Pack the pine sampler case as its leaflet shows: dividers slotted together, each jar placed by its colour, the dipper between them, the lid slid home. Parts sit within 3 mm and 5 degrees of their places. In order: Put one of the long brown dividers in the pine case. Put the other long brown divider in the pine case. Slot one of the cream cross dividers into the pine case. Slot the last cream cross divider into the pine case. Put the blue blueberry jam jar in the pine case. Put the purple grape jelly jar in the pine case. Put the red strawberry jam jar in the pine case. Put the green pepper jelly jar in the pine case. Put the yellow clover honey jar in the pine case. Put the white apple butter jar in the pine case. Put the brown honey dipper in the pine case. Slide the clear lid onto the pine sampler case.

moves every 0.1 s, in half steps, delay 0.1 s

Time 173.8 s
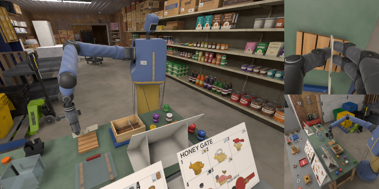C526 R391644414497600503443496582000t500490675i515509677m485510677e369524513

R542456508500464500500
R552468507500464500500
R566480509501462502500
R576488511501462502500
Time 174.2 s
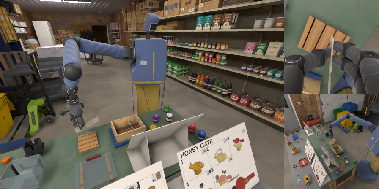C526 R399635415496600502422495563000t500490675i515509677m485510677e371517514

R580494513500464500500
R581496512500464500500e529486482
R584498512502464499500
R584498512502464499500
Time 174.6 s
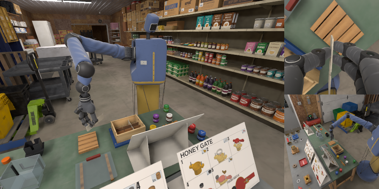C526 R416633418494600501408494539000t500490675i515509677m485509677e376513511

R583498511500464500500
R581496512500464500500
R584496512500462500500
R581498512500464500500
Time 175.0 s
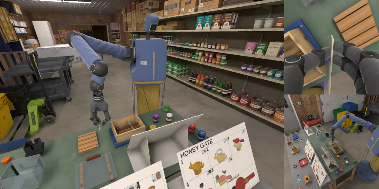C526 R433634420494600500401494512000t500490675i515509677m485509677e383510507

R581498512500464500500
R581498512500464500500e541490478
R581498512500464500500e545488477
R578498512500464500500
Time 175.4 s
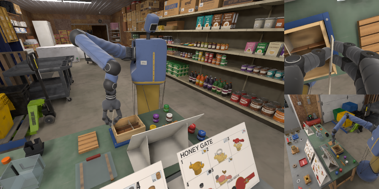C526 R451634422494600498401493485000t500490675i515509677m485509677e391507502

R571502512500466500500
R559508509500472500500
R536518507502484499500
R519524505502494499500
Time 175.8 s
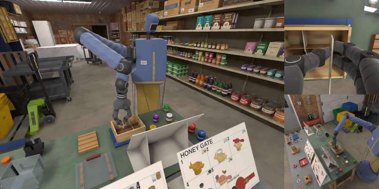C526 R466635425493600496408493461000t500490675i515509677m485509677e400506499

R507516502
R504502502
hold
hold
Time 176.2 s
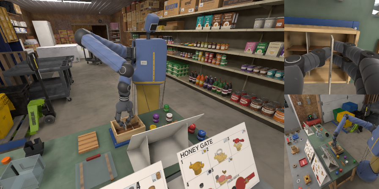C526 R468639425494600497409493458000t500490675i515509677m485509677e401508497

R504506502
R504518502498502501500
R504528502
R504532502
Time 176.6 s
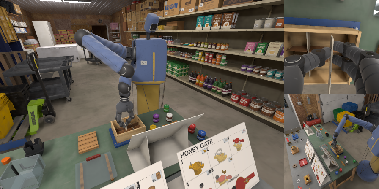C526 R469641425494600497409493459000t500490675i515509677m485509677e402509496

R502530503
R500524503
R501512502
R501502502
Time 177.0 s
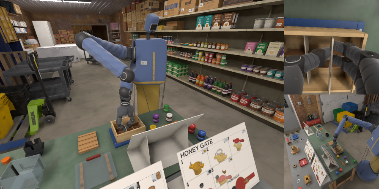C526 R469648425494600497409493459000t500490675i515509677m485509677e402513495

hold
hold
R501504502
R500512500498500501500
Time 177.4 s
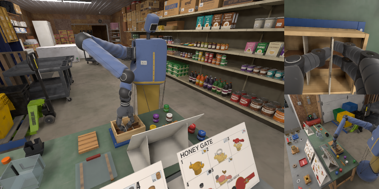C526 R469648425494600496409493459000t500490675i515509677m485509677e402514495

R501518502
R501524502
R501532502
R501536502e507524489
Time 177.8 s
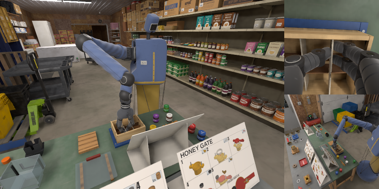C526 R468654425493600496409492459000t500490675i515509677m485509677e402516493

R502530503497500500500
R502520503496500498500i500482492m500484493
hold
hold
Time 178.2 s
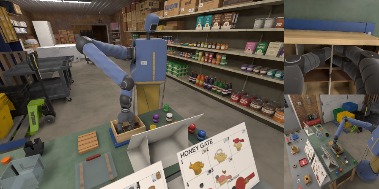C526 R468660425494600495409492459000t500490675i515509677m485509677e402520492

R502500503
hold
Rt500515493i500486494m500488495
R501500502501500502500t500505498i500495498m500496499
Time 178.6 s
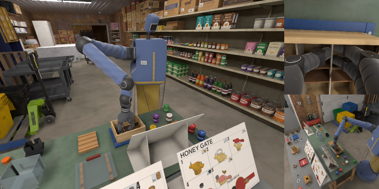C526 R468660425494600494409492459000t500490675i515509678m485509677e402520492

R504498502t500499500i500501500m500501500
R504498502501500502500t500498500i500502500m500502500
Rt500497500i500503500m500503500
R501492502t500496500i500504500m500504500
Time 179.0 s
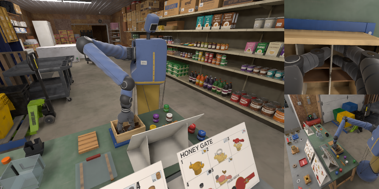C526 R468660425493600495409492459001t500488676i515511678m485511677e403520492

R501480502t500486500i500513500m500513500
R502462503t500479500i500521500m500520500
R502444503t500480500i500521500m500520500
R504420502498502497500
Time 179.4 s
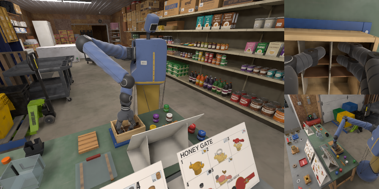C526 R468655425493600495409492459031t500472676i515526678m485526677e403518493

R511408504493504495500
R542428508491506495500t500498501m500503501e500466513
R580458508491506495500
R603484507493506495500
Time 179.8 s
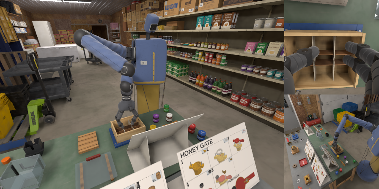C526 R475639426497599490407493463050t500463676i515536678m485536678e400509497

R610496510492506493500
R608500511492504493500
R606496510491504495500
R608496511491506495500e557506475
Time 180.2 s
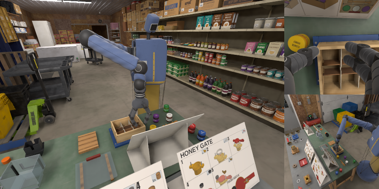C526 R498638428500599485406495467051t500463677i515536678m485536678e410509492

R611498511491506492500e564508474
R610498510491506492500
R608498511491504495500
R607498509491504495500
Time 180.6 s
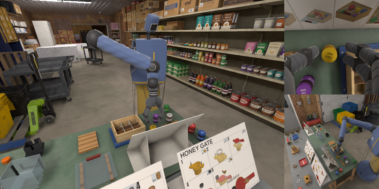C526 R521638430504598478404498472051t500463677i515536678m485536678e424510488

R608498511491506495500
R608498511491506492500
R607500512491504492500
R608498511491504495500e581510486
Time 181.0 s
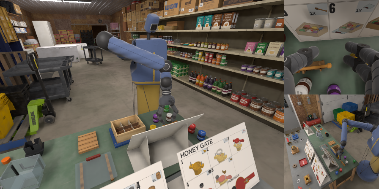C526 R545638432507596472403500476051t500463677i515536678m485536678e441513483

R608498511491506495500e589506490
R608498511489506493500e583512492
R608498511489504493500
R608498511491504495500
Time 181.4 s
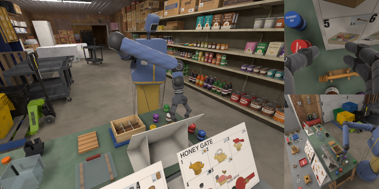C526 R568638434510593466402503480051t500463677i515536678m485536678e459514482

R607500506491506495500
R601500489489506493500
R588500466488506492500
R562510446489506493500
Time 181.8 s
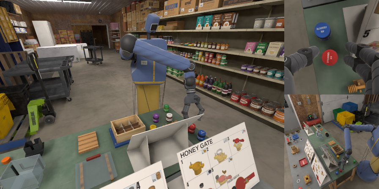C526 R590638433512591460402506483051t500463677i515536678m485536678e479518482

R533524438489504493500
R514530456492502493500
R502528483493502495500
R500518497
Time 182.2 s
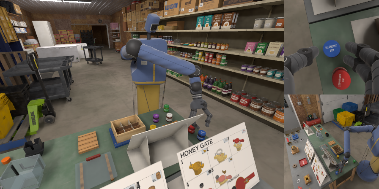C526 R597644422514588455401509486051t500463677i515536678m485536678e487524482

R498504501
hold
hold
hold
hold
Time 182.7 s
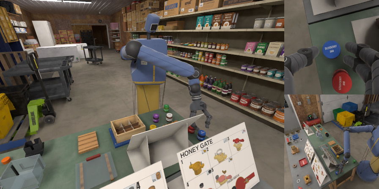C526 R597646422515587453401510486051t500463677i515536678m485536678e487526481

R498498501
hold
hold
hold
R501510504
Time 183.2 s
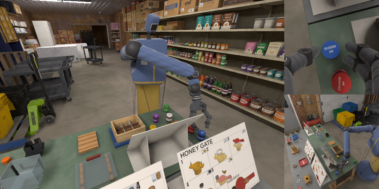C526 R597646422515587453401510486051t500463677i515536678m485536678e486526481

R502522506
R503532508
R503538508503500500500
R502534506
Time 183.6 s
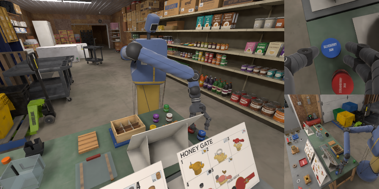C526 R597651423515587453401510486051t500463677i515536678m485536678e487529481

R501522502500500500500
R500510503
R500502503
hold
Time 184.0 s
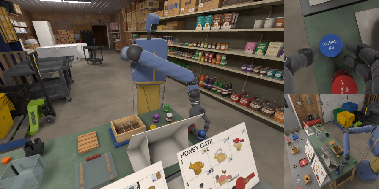C526 R597656423515588454401510487051t500463677i515536678m485536678e488533480

hold
Rt500507500i500491500
hold
hold
Rt500505499i500495500
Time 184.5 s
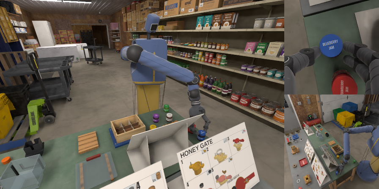C526 R597656423515588454401510487044t500467677i515530678m485536678e488533480

Rt500508499i500491500
Rt500510498i500488499
Rt500511498i500487498
Rt500512497i500484496
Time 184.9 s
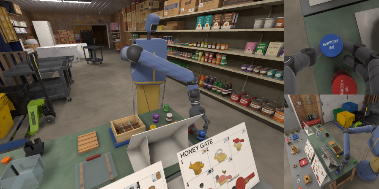C526 R597656423515588454401510487042t500469677i515530680m485536678e488533480

Rt500513496
Rt500513495i500484495
hold
hold
R501488502
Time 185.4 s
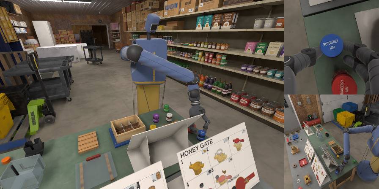C526 R597656423515588454401510487041t500470676i515530679m485536678e488533480

R501474502
R501452502
R500432503
R500410503
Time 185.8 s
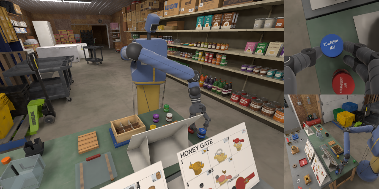C526 R597649423515588454401510487040t500470676i515531679m485536678e487530481

R496402508e492440512
R481418533500506500500
R459444561498510501500
R444472580498514501500
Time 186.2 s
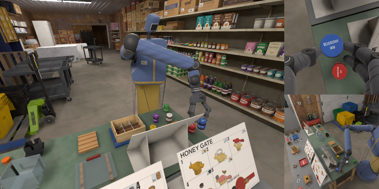C526 R594632428514587453401510489040t500471676i515531679m485536678e484517483

R435490582498516501500
R421498571498518501500
R410498551498518501500
R400498526498516501500e437486501
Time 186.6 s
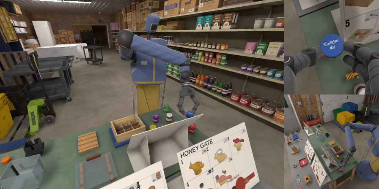C526 R578629443509586450401510501040t500471676i515531679m485536678e474511483

R397500505500516503500e432490501
R391498492501518502500e424494501
R395498487500516500500e421496504
R394496485498516501500
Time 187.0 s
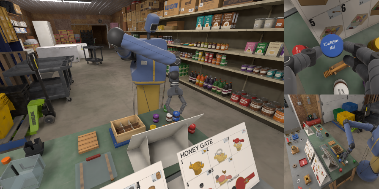C526 R555629443503586449401510513040t500471676i515531679m485536678e459508483

R396496485500516503500
R395496484500516503500
R396496485498516501500
R399496486498516501500e427498515
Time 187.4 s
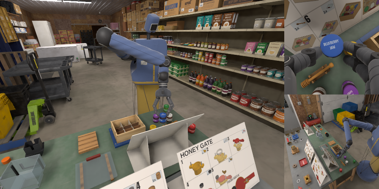C526 R532629439497586449403510524040t500471676i515531679m485536678e441507485

R396496485498516501500e427498517
R396496485498514501500e424502520
R396496485498514501500e423504523
R396496485497516502500
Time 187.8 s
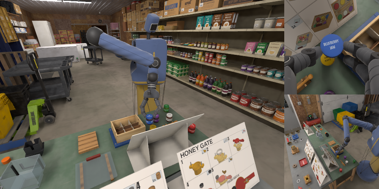C526 R508629435491585448407510534040t500471676i515531679m485536678e424506489

R398494484497516502500
R398494484498516501500
R396496485498516501500e427506530
R398496487498516501500e431506532
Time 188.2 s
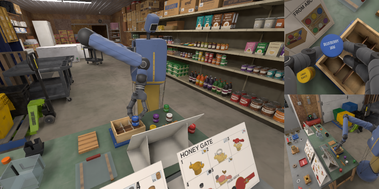C526 R485629430484584449411511545040t500471676i515531679m485536678e407507494

R401500485498514501500e432512531
R419528488498512501500
R445556492498508501500
R475568497498504501500
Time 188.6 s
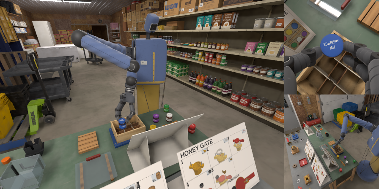C526 R466633427479584450416511553040t500471676i515531679m485536678e394509500

R496560498498502501500
R504548502
R504534505e503526490
R501516504e502512496
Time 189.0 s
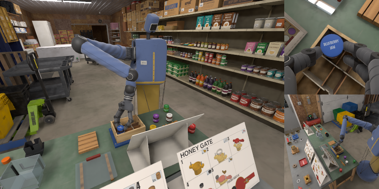C526 R463646426478584450417511554040t500471676i515531679m485536678e393519497

hold
hold
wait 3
R504496502
R504494502
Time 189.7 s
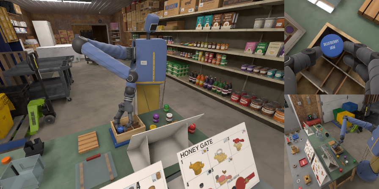C526 R463648426478584450417511554040t500471676i515531679m485536678e394520497

R504494502
hold
hold
hold
R502510503
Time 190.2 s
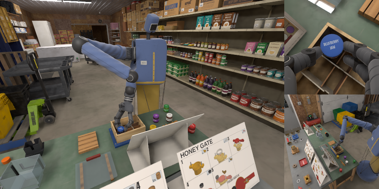C526 R464648426478584450417511554040t500471676i515531679m485536678e394519497

R502522503
R503522500500500503500
R503516500
R504512502
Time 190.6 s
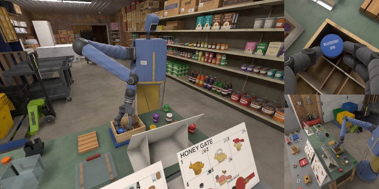C526 R464652426478584450417510554040t500471676i515531679m485536678e395522495

R502508503
hold
R501498502
hold
hold
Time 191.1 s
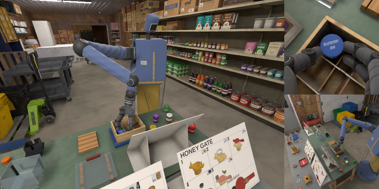C526 R464654426477584450417510554040t500471676i515531679m485536678e396524495

Rt500499501i500496499
Rt500499500i500499500
Ri500501500m500501500
Rt500499499i500502500m500503500
